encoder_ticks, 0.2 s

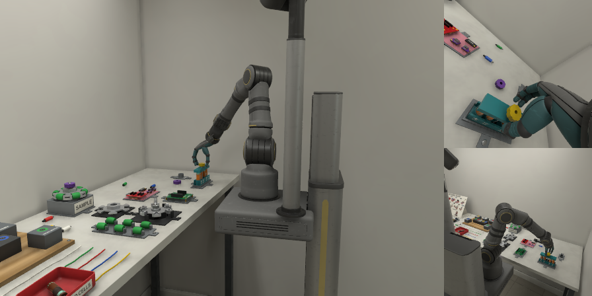R joints 88 12 37 122 34 21 -62, 359 -291 97, -1 0 -100, 94 -35 -2, 43, tips 13 11 105, 20 67 105, 5 67 105. Torso joints 493. Base. Camera -117 1267 436, 24 -96 -16, -97 -24 0
3047,2181,2465,3432,2438,2291,1339,43,13,11,105,20,67,105,5,67,105,493,0,0,2048

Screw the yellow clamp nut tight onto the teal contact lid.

3117,2310,2511,3297,2388,2518,1044,44,13,11,105,20,67,105,5,67,105,493,0,0,2048
